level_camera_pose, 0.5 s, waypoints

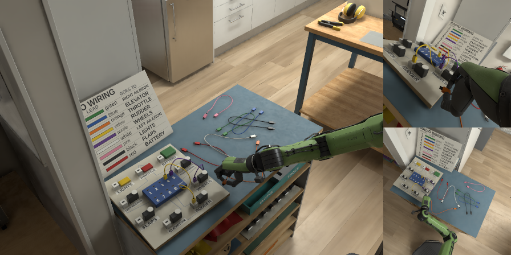R 77 1023 860, -30 95 0, -83 -26 49, 3, tips 18 33 107, 18 57 108, 7 45 63, -10 43 57. Base. Camera 1941, -3 66 75, 100 4 0
R519756465470595500417474549003t500500500i500500500m500500500r500500500 B500500500

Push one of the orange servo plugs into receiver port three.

R519756462499600498424501565000t500504499i501496498
